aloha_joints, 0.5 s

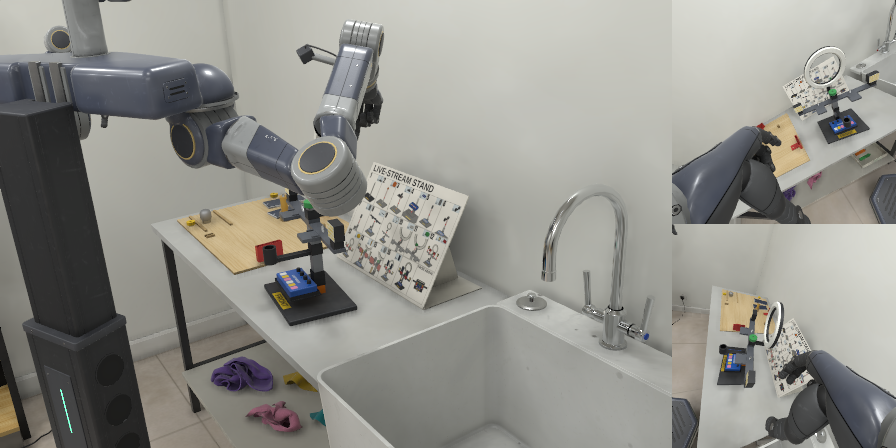R joints 97 87 -56 110 114 -88 -3, 346 -335 493, -7 16 -98, 90 43 0, 55, tips 15 12 124, 23 82 126, 6 82 125, -10 40 66, -22 39 59. L joints 76 67 -30 110 95 -115 3, 345 324 495, -7 -15 -99, -91 42 0, 72, tips 15 12 123, 16 -106 123, 6 -43 75, -10 -40 66, -21 -39 59. Torso joints 741. Base. Camera -766 -1082 828, 76 54 -36, 56 -83 -8
[1.333, 1.168, -0.529, 1.914, 1.656, -2.010, 0.059, 0.75, 0.015, 0.012, 0.123, 0.016, -0.106, 0.123, 0.006, -0.043, 0.075, -0.010, -0.040, 0.066, -0.021, -0.039, 0.059, 1.696, 1.515, -0.969, 1.916, 1.990, -1.532, -0.057, 0.58, 0.015, 0.012, 0.124, 0.023, 0.082, 0.126, 0.006, 0.082, 0.125, -0.010, 0.040, 0.066, -0.022, 0.039, 0.059, 0.741, 0.000, 0.000, 0.000]

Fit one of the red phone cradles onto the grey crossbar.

[1.329, 1.170, -0.531, 1.916, 1.656, -2.009, 0.066, 0.75, 0.016, 0.012, 0.123, 0.016, -0.106, 0.124, 0.006, -0.043, 0.074, -0.010, -0.040, 0.066, -0.021, -0.039, 0.059, 1.696, 1.513, -0.971, 1.911, 1.988, -1.534, -0.064, 0.58, 0.015, 0.012, 0.124, 0.023, 0.082, 0.126, 0.006, 0.082, 0.125, -0.010, 0.040, 0.066, -0.021, 0.039, 0.058, 0.741, 0.044, 0.121, -0.236]
